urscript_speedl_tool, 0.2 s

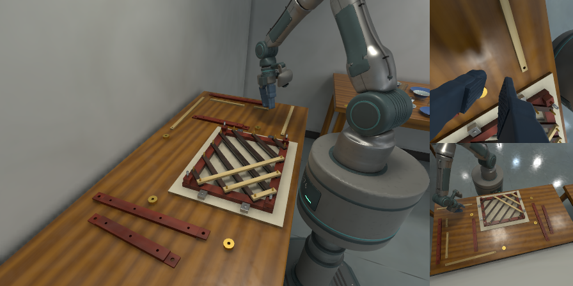R 268 467 1008, 16 94 -30, 43 -34 -84, 22. Base. Camera 576, 1 56 83, 100 -2 0

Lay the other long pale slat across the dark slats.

speedl(in_tool([0.178, 0.002, 0.024, 0.10, 0.27, -0.81]), a=5)
rq_move(193)
set_base([0.000, 0.000, 0.00])
